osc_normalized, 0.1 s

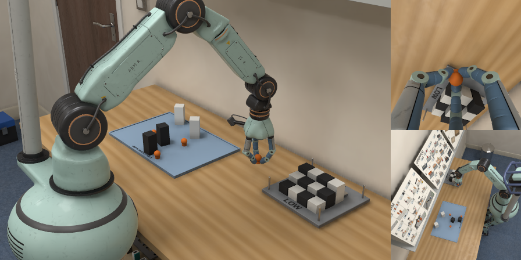R 519 -97 105, 2 3 -100, 100 -5 1, 11, tips 0 -13 145, 12 7 144, -12 7 145. Base. Camera -468 -1102 897, 54 72 -44, 79 -61 -3

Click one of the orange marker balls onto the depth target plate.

[0.005, -0.079, -0.016, 0.000, 0.000, 0.000, 0.65, 0.000, 0.000, 0.000, 0.000, 0.000, 0.000, 0.000, 0.000, 0.000, 0.000, 0.000, 0.000]
